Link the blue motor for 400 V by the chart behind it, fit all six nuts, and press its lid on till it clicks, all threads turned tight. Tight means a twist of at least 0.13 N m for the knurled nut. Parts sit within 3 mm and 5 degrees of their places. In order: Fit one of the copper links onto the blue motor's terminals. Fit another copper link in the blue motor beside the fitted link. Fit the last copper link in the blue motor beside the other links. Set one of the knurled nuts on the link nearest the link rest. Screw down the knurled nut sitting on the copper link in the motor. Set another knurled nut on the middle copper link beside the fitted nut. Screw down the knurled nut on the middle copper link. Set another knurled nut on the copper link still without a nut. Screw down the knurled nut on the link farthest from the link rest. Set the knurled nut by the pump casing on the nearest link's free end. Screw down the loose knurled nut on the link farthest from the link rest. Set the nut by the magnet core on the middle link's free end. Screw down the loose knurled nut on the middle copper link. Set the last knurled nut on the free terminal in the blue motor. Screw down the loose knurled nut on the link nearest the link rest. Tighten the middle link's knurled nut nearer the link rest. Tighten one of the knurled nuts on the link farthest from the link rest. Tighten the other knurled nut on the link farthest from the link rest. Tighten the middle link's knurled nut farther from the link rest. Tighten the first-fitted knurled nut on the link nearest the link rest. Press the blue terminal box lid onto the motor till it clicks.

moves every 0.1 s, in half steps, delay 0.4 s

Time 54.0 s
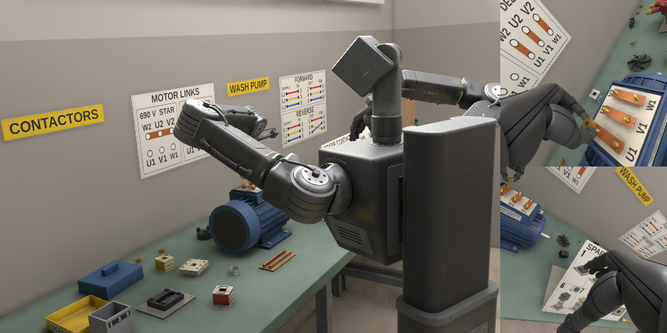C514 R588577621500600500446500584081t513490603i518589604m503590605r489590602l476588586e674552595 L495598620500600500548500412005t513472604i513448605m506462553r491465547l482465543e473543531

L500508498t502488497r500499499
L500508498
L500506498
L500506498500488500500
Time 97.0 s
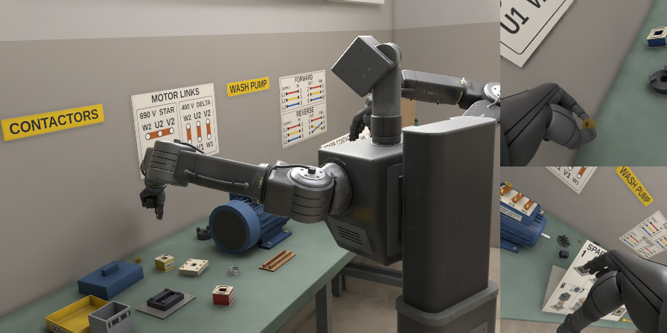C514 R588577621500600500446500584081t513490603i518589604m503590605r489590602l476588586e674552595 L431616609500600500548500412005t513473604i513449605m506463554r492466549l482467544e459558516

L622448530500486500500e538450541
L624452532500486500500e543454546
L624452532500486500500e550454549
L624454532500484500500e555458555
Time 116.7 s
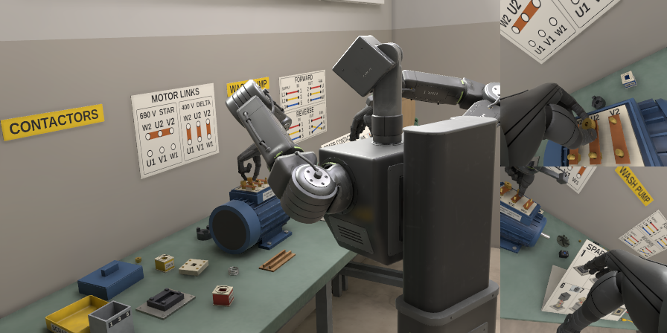C514 R588577622500600500446500584081t513490603i518589604m503590605r489590602l476588586e674552595 L500602627500600500594500466007t513474605i513447605m506464562r492466555l482467550e496536548

L502496498502632500500t500490497i501514495r500500498
L499496496502632500500t501490497m500500497r500500498l500500498
L499498496502632500500
L497498496502632500500m500500497r500500498l500499498
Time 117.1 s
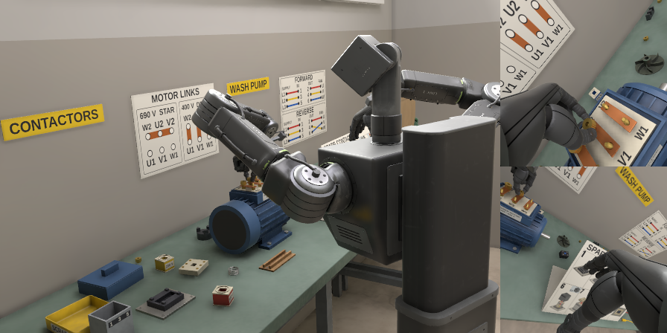C514 R588577621500600500446500584081t513490603i518589604m503590605r489590602l476588586e674552595 L499602627500600499547499411005t513473604i514448606m506464559r492467552l483467548e478543538

L500498498502632498500
L500498498501634496500e531568560
L500498498501628496500m500499499r500499499l500499498
L501498496503594495500
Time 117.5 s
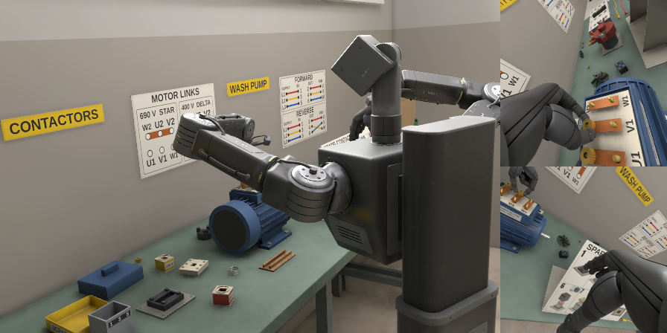C514 R588577622500600500446500584081t513490603i518589604m503590605r489590602l476588586e674552595 L500602628499600499474499403005t512473604i513448606m506464556r492467550l482467546e469557535

hold
hold
Lm500499499r499499499
hold
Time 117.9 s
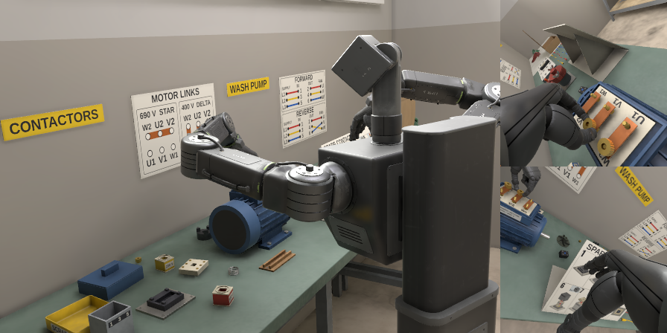C514 R588577622500600500446500584081t513490603i518589604m503590605r489590602l476588586e674552595 L499602628499600499417499445005t514474604i513448606m506463554r492466549l482466544e475566545

hold
Lt500494498i501507498
L499498496500494502500t501500500i500500501m500501501r501501500e500488498
L499498496500460502500t500501500i500499500e476480471
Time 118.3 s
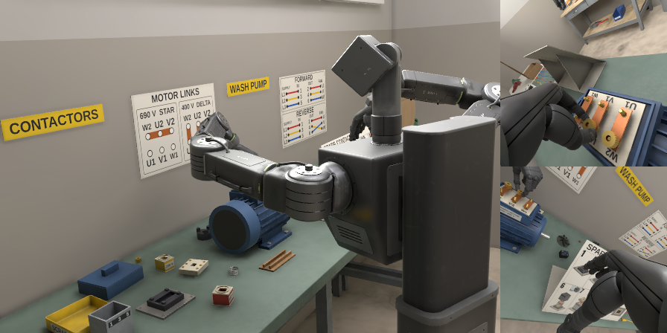C514 R588577622500600500446500584081t513490603i518589604m503590605r489590602l476588586e674552595 L500602628501600501409501458006t513474604i513449605m506462553r492465548l482465543e477567546

L497498496500420502500t500501500i500498500
L497498496500388500500t500502500i500498499e455446430
L499498496502374498500t500503500i500497500
L501498496504368497500t500502500i500498499
L503498495504368497500i500497500m500500501r500500501l500500501e533388477
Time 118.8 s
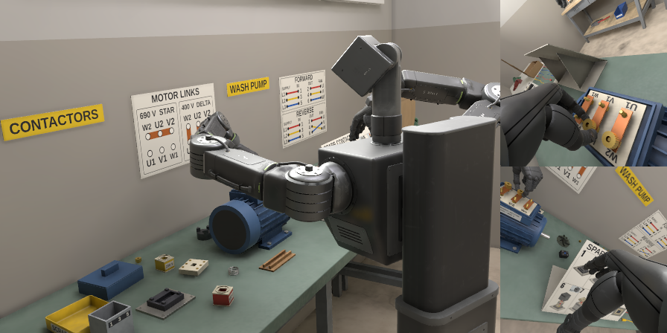C514 R588577622500600500446500584081t513490603i518589604m503590605r489590602l476588586e674552595 L500602628499600500415499448008t513475604i513447606m506463553r492466548l482465543e473564543

L503498495504368497500i500498500m500501504r500500503l500501503
L501496496504368497500m500501506r499500506
L499496496504368499500t500501500m499501506l501501505
L498496498502366500500m499500505l500500503e575468554
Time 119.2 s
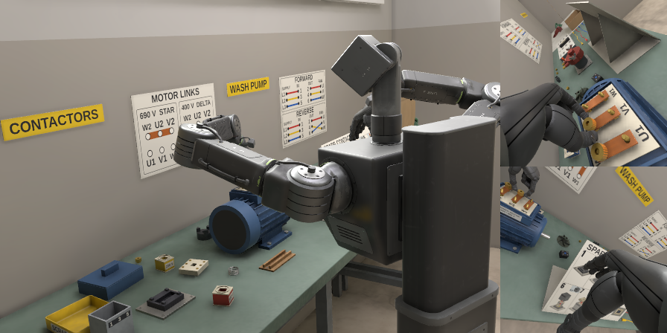C514 R588577621500600500446500584081t513490603i518589604m503590605r489590602l476588586e674552595 L499602628499600499469499405012t513478604i513444605m506463553r492466548l482465543e472550534

L498496498502366502500m500500502r500500502e571498566
L500498498502366500500m500500502r500500502l500500501
L502500498500366500500m500499501l500500501e600510576
L503500495500372500500e624502573
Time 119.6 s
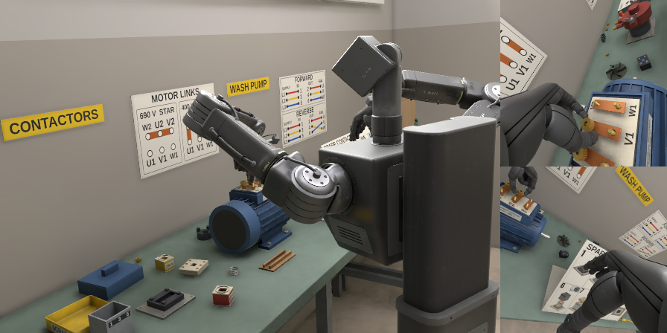C514 R588577621500600500446500584081t513490603i518589604m503590605r489590602l476588586e674552595 L500602627500600500541500409012t513478604i513442606m505464560r491466553l482467547e484537538

L505496495498408502500
L506494497500448502500e565500531
hold
hold
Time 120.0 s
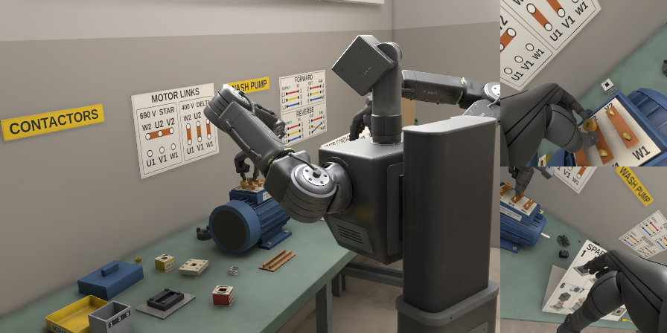C514 R588577622500600500446500584081t513490603i518589604m503590605r489590602l476588586e674552595 L499603627501600501595499470013t513478604i513442606m505464562r491466555l482466549e498537550

hold
hold
Lt500496501i500506500l501501501
hold
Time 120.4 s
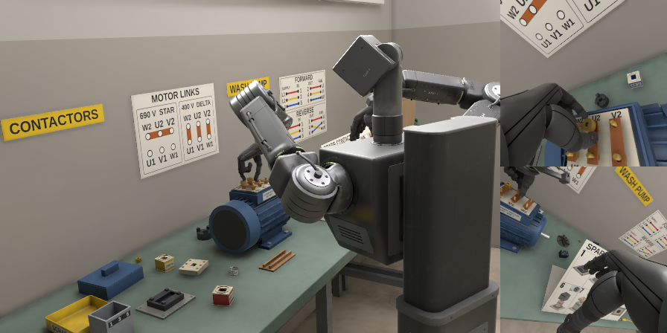C514 R588577621500600500446500584081t513490603i518589604m503590605r489590602l476588586e674552595 L499602627500600501600500492013t513478604i513442606m505463562r491466555l482466549e506537553

Lt500496500i500506500
L499500496500508500500t500494500
L499500496500544500500t500494499i500501499e456498478
L499498496500584500500t500496499i501506499
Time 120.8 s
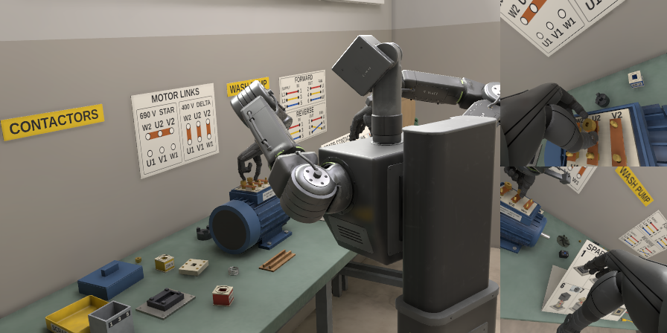C514 R588577622500600500446500584081t513490603i518589604m503590605r489590602l476588586e674552595 L500602627500600501600500492011t513477605i513445606m505463562r491466555l482467550e506537553

L499498496500614500500t500493497i502511497m500500499r500500498l500500499e396498439
L499498496500626500500t500489496i502516495m500500497l500500498e383516433
L499498496500632500500t500487496i502515495r500500497l501500498
L502498498502632500500m500500497l501500498
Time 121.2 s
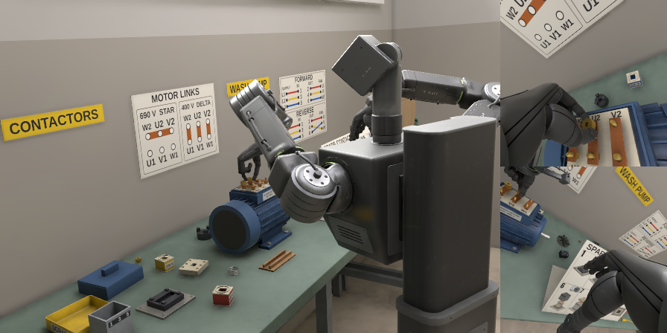C514 R588577622500600500446500584081t513490603i518589604m503590605r489590602l476588586e674552595 L500602627500600500596500473006t513473605i513446606m505463562r491466556l482467550e501536550

L501498496502632500500m500500497r500500498l501500498
L499498496502632500500r500500498l500500498
L499498496502632500500m500500497r500500498l500500498
L498498498502634500500e450596491
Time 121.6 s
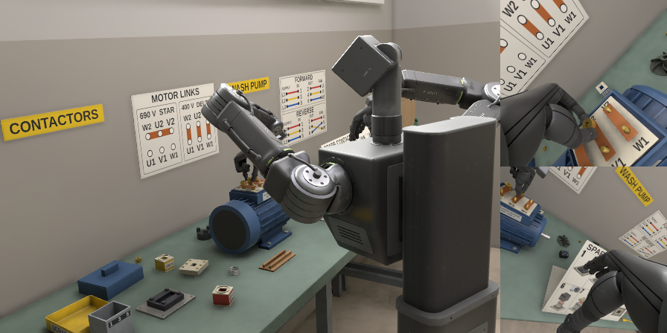C514 R588577622500600500446500584081t513490603i518589604m503590605r489590602l476588586e674552595 L500602627500600499562499421005t514473604i513448606m505463560r492466553l482467548e483539540

L498498498502634498500m500500498r500500498l500500498
L498498498502634498500m500500498r500500498
L498498498504634497500e527572559
L500498498504626497500
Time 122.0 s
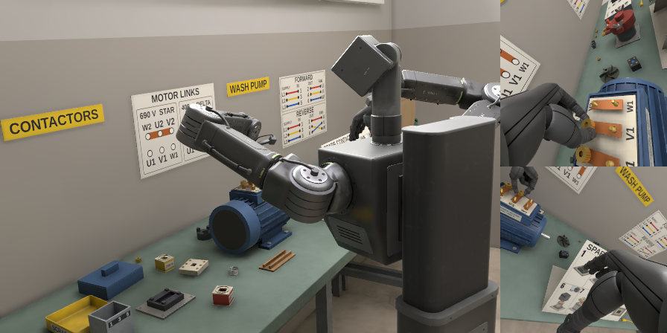C514 R588577622500600500446500584081t513490603i518589604m503590605r489590602l476588586e674552595 L500602627499600499483499401005t512473604i513448606m505463556r492466551l482467545e471552534

L502498498504592497500m500499498r500499499l500499499
L501498496502552498500
L501498496
hold
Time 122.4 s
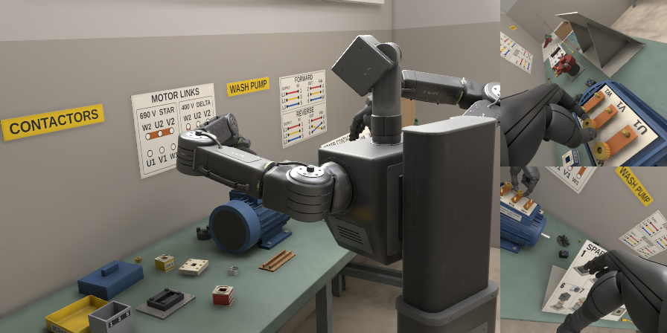C514 R588577622500600500446500584081t513490603i518589604m503590605r489590602l476588586e674552595 L499602628499600500421499439005t514473605i513448606m505463554r492467549l482467544e473564542

Lr500499499l500499500
hold
Lt500494498i501507498
Lt501500500i500501500r500501501l500501500
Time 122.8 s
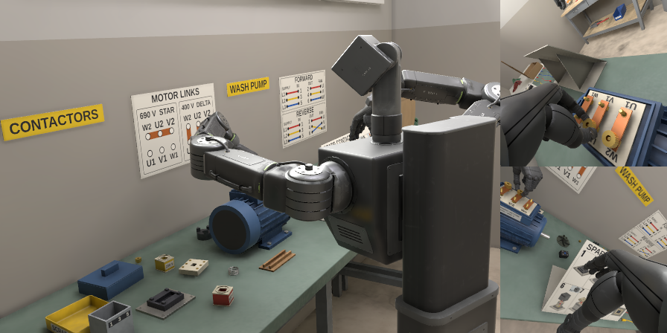C514 R588577622500600500446500584081t513490603i518589604m503590605r489590602l476588586e674552595 L500602628501600500409501458006t514473605i513449606m505462552r492466548l482466543e477567547

L499498496500478500500t500501500i500499500
L497498496500438502500t500501500i500498500e463476455
L497498496500402500500t500501500i500498500
L499498496502380500500t500502500i500497500e461432431
L501498494504372497500t500504499i500495499m500501504r500500502l500500502
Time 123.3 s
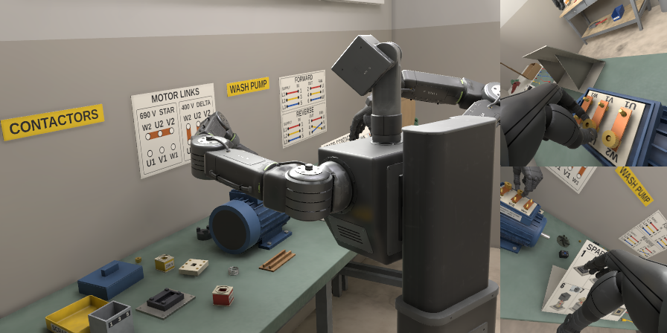C514 R588577622500600500446500584081t513490603i518589604m503590605r489590602l476588586e674552595 L500602628500600500410500456008t514475605i513448606m505462552r492466548l482466543e476566546

L503498495504370497500t499503499m500500504r500501502l501501503
L503498495504368497500i499498500m500500505r500500504e543390488
L501498496502368498500t499500500m500500505l501500504
L500496498502366498500i500501500r500500503l500500503e585410530
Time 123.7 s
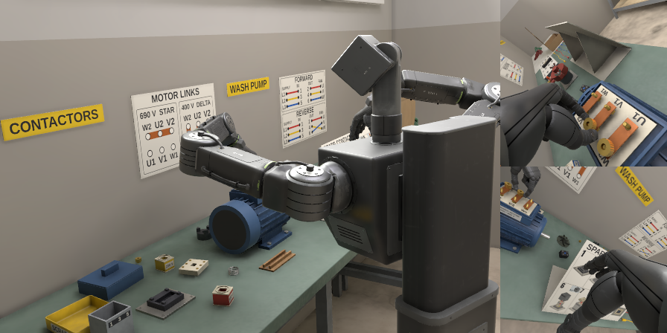C514 R588577621500600500446500584081t513490603i518589604m503590605r489590602l476588586e674552595 L499602628498600499443499418011t514477605i513445606m505462552r492466549l481466543e470557536

L498496498502366500500e582446546
L498496498502366502500m500500502r500500502l500500502e576480560
L498496498502366502500
L500498498502366502500e592506573
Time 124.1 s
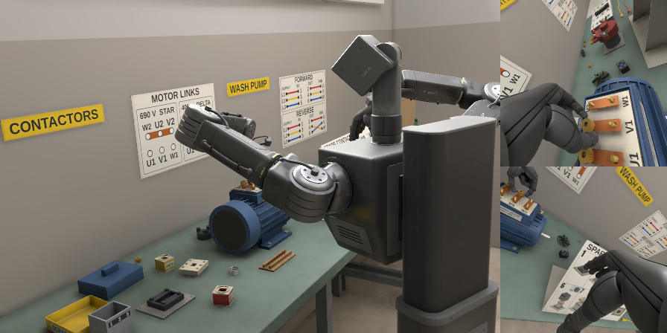C514 R588577621500600500446500584081t513490603i518589604m503590605r489590602l476588586e674552595 L500603627500600499523499403014t513479604i512442606m506463559r492466553l482467548e478540536

L501498496500366502500m500500501r500500501e616504576
L503498495500388500500e615500564
L506496497500428500500
Lm500501501
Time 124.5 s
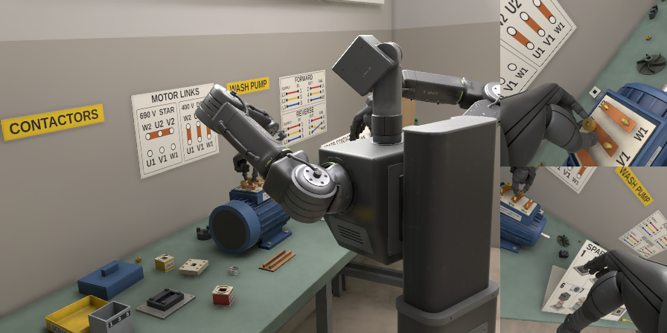C514 R588577622500600500446500584081t513490603i518589604m503590605r489590602l476588586e674552595 L499602627501600500583500444014t513479604i513443605m506463561r492466555l482467550e491538545

hold
hold
hold
hold
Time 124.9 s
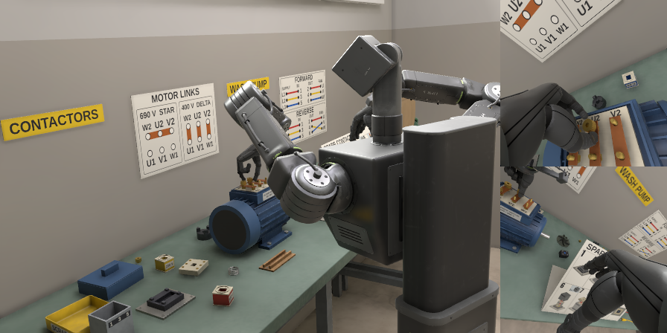C514 R588577622500600500446500584081t513490603i518589604m503590605r489590602l476588586e674552595 L500602628500600501599500488014t513479604i513443605m506463562r492466555l482467550e505537553

hold
L501498496
L501498496
hold
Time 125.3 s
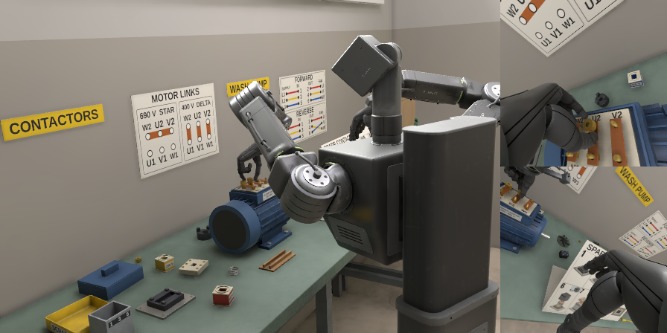C514 R588577621500600500446500584081t513490603i518589604m503590605r489590602l476588586e674552595 L500602627500600501600500491013t513479604i513443605m506464563r492466555l482467550e505537553

hold
Lt500498500i500503500
Lt500496500i500505500
Lt500496500i500505500
L497500496500508500500t500496500
L497500496500542500500t500496500i500500499e459496480
